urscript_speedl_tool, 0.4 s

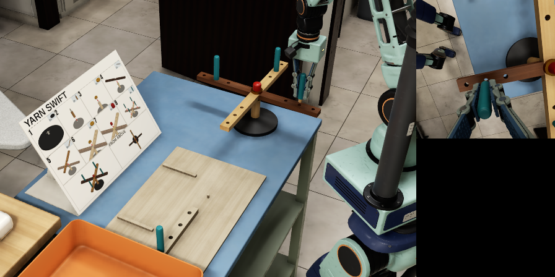R 286 1017 1522, 0 100 -1, -89 1 46, 16. Base. Camera 1191, 0 62 79, 100 -1 0

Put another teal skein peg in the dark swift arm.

speedl(in_tool([0.001, 0.000, 0.054, 0.00, 0.00, 0.00]), a=5)
rq_move(255)
set_base([0.000, 0.000, 0.000])
